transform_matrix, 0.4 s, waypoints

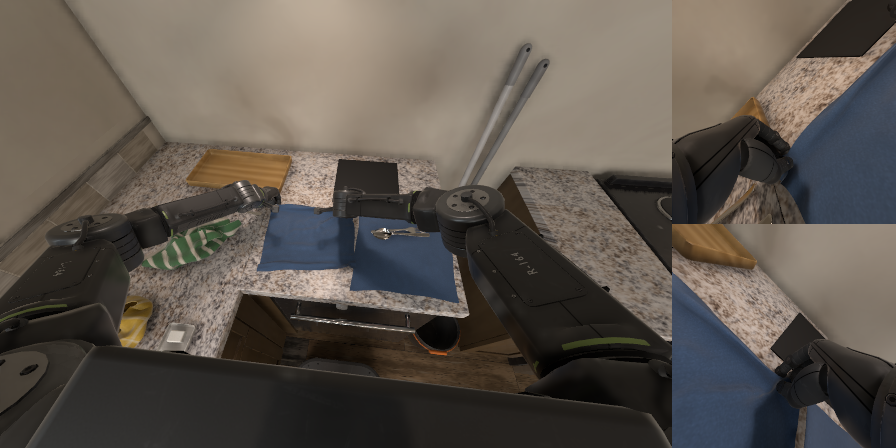R 617 39 929, 7 0 -100, 100 5 7, 0, tips 12 42 101, 22 44 105, 3 48 105, -10 42 102, -23 44 92. L 617 272 926, 8 -1 -100, -99 10 -8, 0, tips 13 -40 102, 19 -49 106, 4 -45 104, -11 -40 102, -23 -42 92. Base. Head 6 54. Camera 127 9 1542, 58 6 -81, 10 -100 0
right matrix: -0.047 0.996 0.074 0.617 0.999 0.047 0.003 0.039 -0.001 0.075 -0.997 0.929; gripper: 0.000; thumb: 0.012 0.042 0.101; index: 0.022 0.044 0.105; middle: 0.003 0.048 0.105; ring: -0.010 0.042 0.102; little: -0.023 0.044 0.092
left matrix: -0.103 -0.992 0.075 0.617 -0.995 0.102 -0.008 0.272 0.000 -0.075 -0.997 0.926; gripper: 0.000; thumb: 0.013 -0.040 0.102; index: 0.019 -0.049 0.106; middle: 0.004 -0.045 0.104; ring: -0.011 -0.040 0.102; little: -0.023 -0.042 0.092
base: 0.000 0.000 0.000
head: 0.100 0.948

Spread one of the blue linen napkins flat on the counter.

right matrix: -0.048 0.998 0.045 0.621 0.999 0.048 0.009 0.039 0.007 0.045 -0.999 0.926; gripper: 0.014; thumb: 0.013 0.025 0.104; index: 0.018 0.052 0.105; middle: 0.003 0.052 0.105; ring: -0.010 0.050 0.102; little: -0.024 0.053 0.092
left matrix: -0.102 -0.993 0.055 0.617 -0.995 0.103 -0.001 0.272 -0.005 -0.055 -0.998 0.923; gripper: 0.004; thumb: 0.012 -0.030 0.105; index: 0.018 -0.048 0.105; middle: 0.003 -0.048 0.105; ring: -0.011 -0.049 0.102; little: -0.023 -0.049 0.092
